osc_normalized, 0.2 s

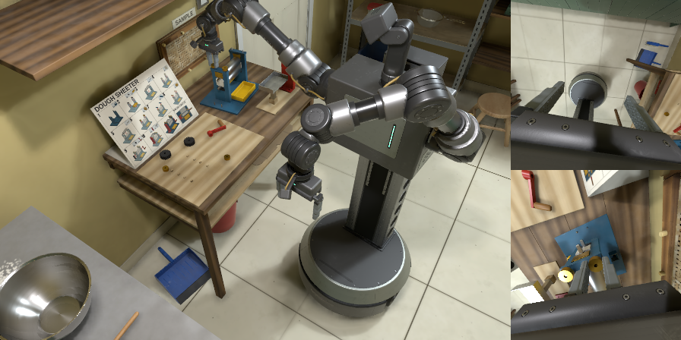R 50 -836 210, 0 0 -100, 7 -100 0, 24. L 528 7 328, 0 0 -100, 0 -100 0, 110. Base. Camera 1096 407 1213, -49 -48 -73, -66 75 -5

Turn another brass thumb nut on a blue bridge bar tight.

[0.001, -0.002, 0.000, 0.001, 0.006, -0.648, 0.71, 0.000, 0.000, 0.000, 0.000, 0.000, 0.000, -1.00, 0.000, 0.000, 0.000]
